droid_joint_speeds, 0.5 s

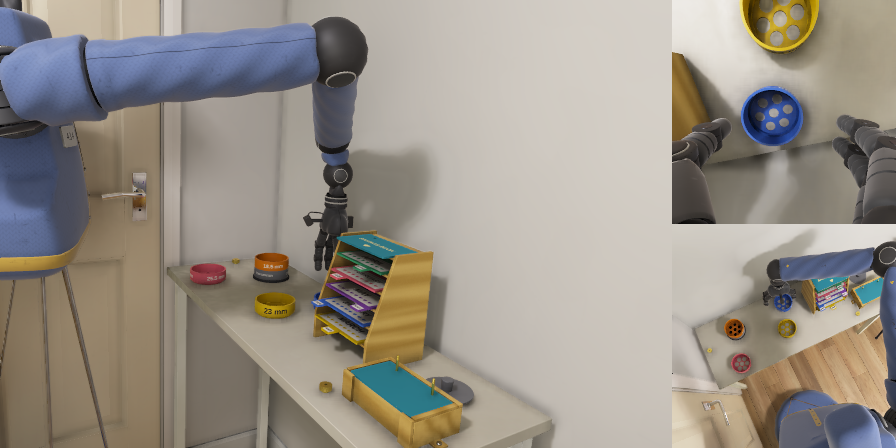R joints 103 8 -118 91 -64 13 84, 766 86 101, -1 0 -100, 1 100 0, 127, tips 0 -76 177, 15 74 178, -15 74 179. Torso joints 697. Base. Camera 330 -1269 541, 30 93 -21, 95 -30 7

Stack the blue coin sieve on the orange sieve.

[-0.05, 0.03, -0.04, -0.02, 0.04, -0.05, -0.05, 0.16, 0.000, 0.000, 0.000, 0.000, 0.000, 0.000, 0.000, 0.000, 0.000, 0.003, 0.000, 0.000, 0.000]
